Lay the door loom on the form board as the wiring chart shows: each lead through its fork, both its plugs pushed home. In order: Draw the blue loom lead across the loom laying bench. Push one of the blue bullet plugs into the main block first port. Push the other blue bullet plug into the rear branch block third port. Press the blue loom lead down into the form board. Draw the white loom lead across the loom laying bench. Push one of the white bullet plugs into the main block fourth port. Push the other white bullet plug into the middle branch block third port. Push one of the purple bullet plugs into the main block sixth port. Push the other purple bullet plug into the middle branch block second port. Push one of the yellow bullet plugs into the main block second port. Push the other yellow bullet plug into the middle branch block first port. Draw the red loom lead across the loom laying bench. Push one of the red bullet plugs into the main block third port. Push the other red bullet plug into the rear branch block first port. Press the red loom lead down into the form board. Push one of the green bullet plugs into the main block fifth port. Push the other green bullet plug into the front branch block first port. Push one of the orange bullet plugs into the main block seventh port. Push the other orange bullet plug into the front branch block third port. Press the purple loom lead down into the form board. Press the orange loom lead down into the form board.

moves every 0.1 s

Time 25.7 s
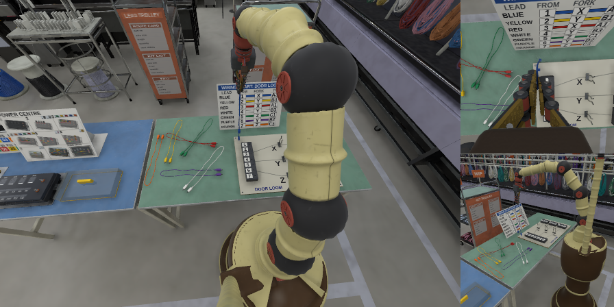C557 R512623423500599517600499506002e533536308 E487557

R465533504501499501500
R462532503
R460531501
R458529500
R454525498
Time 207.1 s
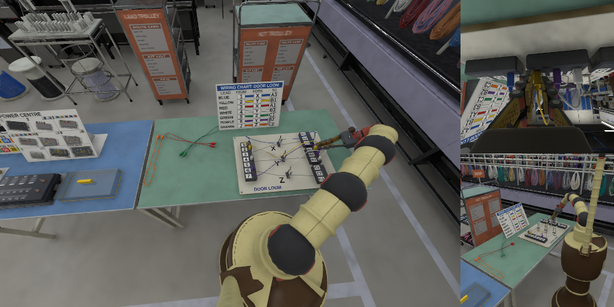C557 R635703394416554505494500400011e623617329 E487557

hold
hold
R497499499
hold
hold
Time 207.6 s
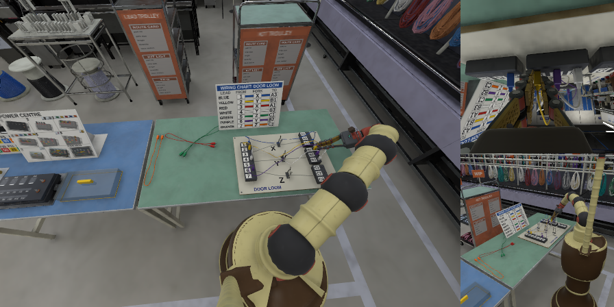C557 R635703394416554505494500400011e623616329 E487557

R499498498500500500500
hold
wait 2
R499498498500500500510
R499498498500500500507
hold
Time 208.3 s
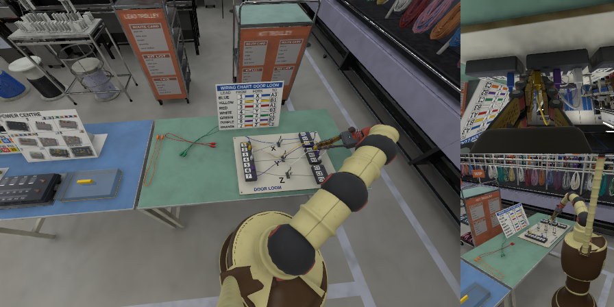C557 R635703393416554505494500400011e623616328 E487557

hold
hold
hold
R501497499
R506494499
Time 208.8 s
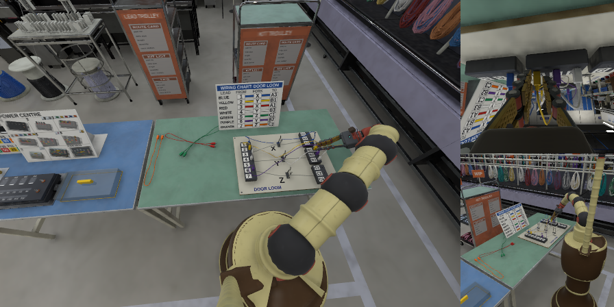C557 R635703393416554505494500400019e623616328 E487557

R512487498501500499500
R513474497
R508461496500500498507
R494452495500500496500
R480451494500499493500
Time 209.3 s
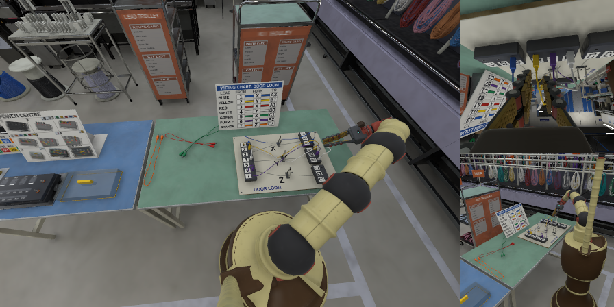C557 R639690392418557506493500400019e622606326 E487557

R467454493500498488500
R460463492499497484500
R456473490499496480500
R456483489499496477500
R455489489500495475500
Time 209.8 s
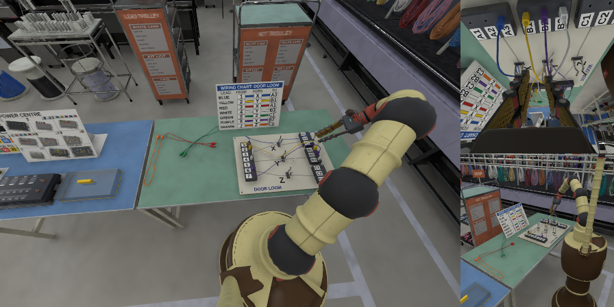C557 R620674389438578502498501400026e600568320 E487557

R454492490499495475500
R453498489496495475500
R456504490493495477500
R467508492491496483500
R480508495492497490500
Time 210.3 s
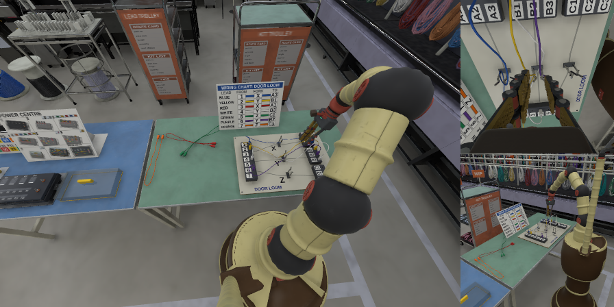C557 R600674385474596490505491401026e575549316 E487557

R492505497495499496500
Re503494513
hold
R499497497500500500500
R498498498
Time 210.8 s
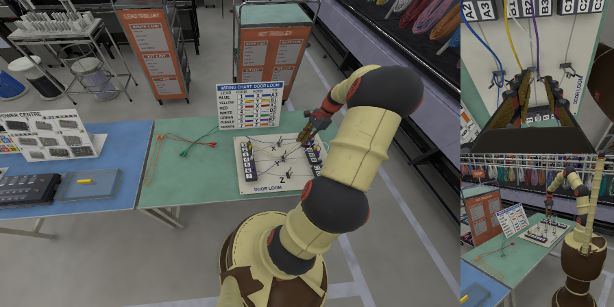C557 R597676384477596486506487401026e572550317 E487557

B500501500
B501509500
B503522500
B505536499
B507548499
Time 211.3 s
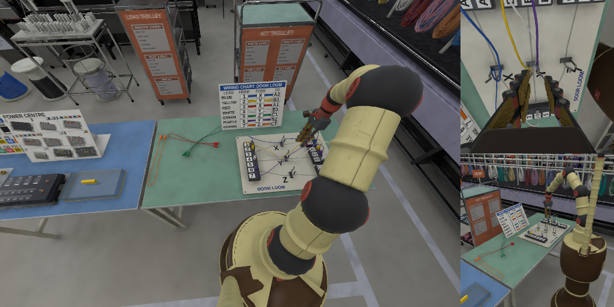C557 R595677384477596485506486401026e569550316 E487557

B508557499
B509562499
B509562500
B508558500
B506550500
